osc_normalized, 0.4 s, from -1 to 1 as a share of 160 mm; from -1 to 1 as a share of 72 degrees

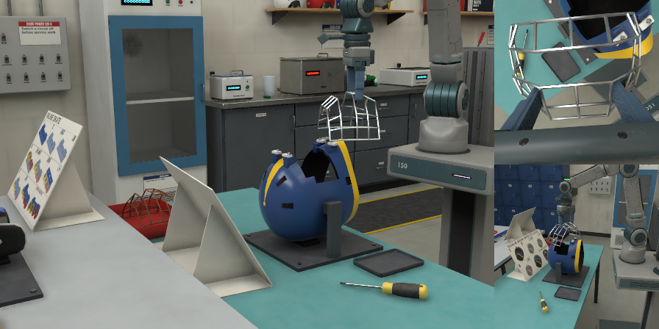R 481 -12 1189, 0 0 -100, -62 -79 0, 82. Base. Camera 1641 933 1331, -63 -75 -22, -77 64 -1

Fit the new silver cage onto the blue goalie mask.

[0.110, -0.624, -0.072, -0.004, -0.002, 0.276, -0.35, 0.000, 0.000, 0.000]
